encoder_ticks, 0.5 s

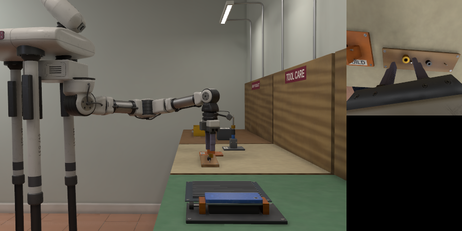R joints -57 85 81 90 95 99 -56, 784 121 56, 0 0 -100, 40 -92 0, 44. Torso joints 594. Camera 868 -1431 255, -16 99 -4, 99 16 -1
1401,3010,2967,3072,3132,3178,1412,44,594

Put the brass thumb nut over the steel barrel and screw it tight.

1406,2986,2993,3069,3156,3152,1393,44,594
